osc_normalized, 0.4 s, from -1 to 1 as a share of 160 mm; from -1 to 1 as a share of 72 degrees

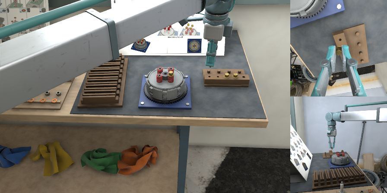R 706 -644 96, 0 0 -100, 97 -25 0, 11. Base. Camera -12 -528 581, 74 10 -66, 9 -99 -5

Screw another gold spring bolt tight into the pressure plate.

[-0.059, 0.324, 0.102, 0.002, 0.002, 0.231, 1.00, 0.000, 0.000, 0.000]
